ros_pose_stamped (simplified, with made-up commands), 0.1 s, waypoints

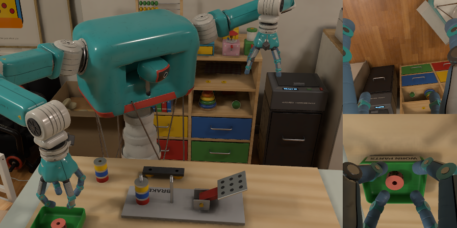R 512 -445 79, 0 0 -100, 99 14 0, 45, tips 0 -29 123, 30 0 123, 0 29 123, -29 0 123. L 353 322 182, 0 0 -100, 0 -100 0, 126, tips 0 73 123, 73 0 123, 0 -73 123, -73 0 123. Camera 1215 -562 684, -75 44 -50, 52 86 -2
right_pose: {position: {x: 0.5120, y: -0.4452, z: 0.0795}, orientation: {x: 0.657, y: 0.754, z: -0.002, w: 0.001}}
right_gripper: {position: 0.0447}
right_thumb: {thumb_x: 0.0000, thumb_y: -0.0290, thumb_z: 0.1228}
right_index: {index_x: 0.0295, index_y: 0.0000, index_z: 0.1227}
right_middle: {middle_x: 0.0000, middle_y: 0.0291, middle_z: 0.1226}
right_ring: {ring_x: -0.0287, ring_y: 0.0000, ring_z: 0.1227}
left_pose: {position: {x: 0.3527, y: 0.3219, z: 0.1823}, orientation: {x: -1.000, y: 0.000, z: 0.001, w: 0.000}}
left_gripper: {position: 0.1261}
left_thumb: {thumb_x: 0.0000, thumb_y: 0.0727, thumb_z: 0.1231}
left_index: {index_x: 0.0728, index_y: 0.0000, index_z: 0.1231}
left_middle: {middle_x: 0.0000, middle_y: -0.0728, middle_z: 0.1231}
left_ring: {ring_x: -0.0728, ring_y: 0.0000, ring_z: 0.1231}

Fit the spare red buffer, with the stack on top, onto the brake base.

right_pose: {position: {x: 0.4704, y: -0.3920, z: 0.0961}, orientation: {x: 0.657, y: 0.754, z: -0.002, w: -0.001}}
right_thumb: {thumb_x: 0.0000, thumb_y: -0.0291, thumb_z: 0.1228}
right_index: {index_x: 0.0299, index_y: 0.0000, index_z: 0.1226}
right_middle: {middle_x: 0.0000, middle_y: 0.0295, middle_z: 0.1226}
right_ring: {ring_x: -0.0291, ring_y: 0.0000, ring_z: 0.1227}
left_pose: {position: {x: 0.3526, y: 0.3220, z: 0.1822}, orientation: {x: -1.000, y: -0.005, z: 0.001, w: 0.000}}
